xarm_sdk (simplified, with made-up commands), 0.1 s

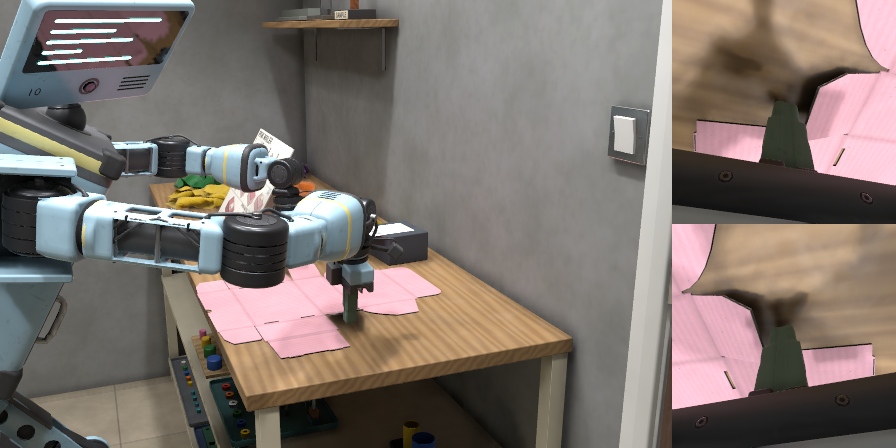R 599 -194 28, 1 11 -99, 0 -99 -11, 0. L 603 190 27, -1 -11 -99, -1 -99 11, 0. Base. Camera 111 -1403 572, 34 90 -27, 93 -36 -2
right.set_servo_cartesian([598.8, -193.7, 28.4, -173.5, -0.4, -0.3])
right.set_gripper_position(0)
left.set_servo_cartesian([603.4, 189.8, 26.9, 173.8, 0.5, -0.5])
left.set_gripper_position(0)
base.move(0.0, 0.0, 0.0)

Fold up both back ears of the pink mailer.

right.set_servo_cartesian([598.7, -190.2, 13.5, -173.9, -0.3, -0.3])
right.set_gripper_position(3)
left.set_servo_cartesian([603.4, 186.3, 11.9, 174.2, 0.4, -0.5])
base.move(0.1, 0.2, 0.0)
